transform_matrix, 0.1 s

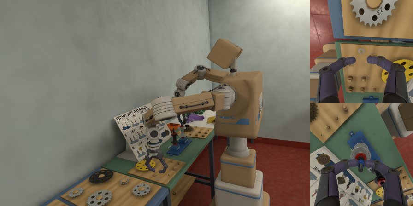R 400 -59 962, 0 -1 -100, -76 65 -1, 11, tips 0 -14 130, 0 13 130. L 343 414 848, 1 0 -100, 100 7 1, 25, tips 0 21 130, 0 -21 131. Base. Camera -199 1174 1426, 54 -81 -20, -84 -53 -11
right matrix: -0.646 -0.763 -0.001 0.400 -0.763 0.646 -0.010 -0.059 0.008 -0.005 -1.000 0.962; gripper: 0.011; thumb: 0.000 -0.014 0.130; index: 0.000 0.013 0.130
left matrix: -0.072 0.997 0.007 0.343 0.997 0.072 -0.005 0.414 -0.005 0.006 -1.000 0.848; gripper: 0.025; thumb: 0.000 0.021 0.130; index: 0.000 -0.021 0.131
base: 0.000 0.000 0.000

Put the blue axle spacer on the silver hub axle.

right matrix: -0.647 -0.763 0.001 0.399 -0.763 0.647 -0.008 -0.058 0.005 -0.006 -1.000 0.956; gripper: 0.000; thumb: 0.000 -0.008 0.127; index: 0.000 0.003 0.125
left matrix: -0.072 0.997 0.007 0.343 0.997 0.072 -0.005 0.413 -0.005 0.007 -1.000 0.848
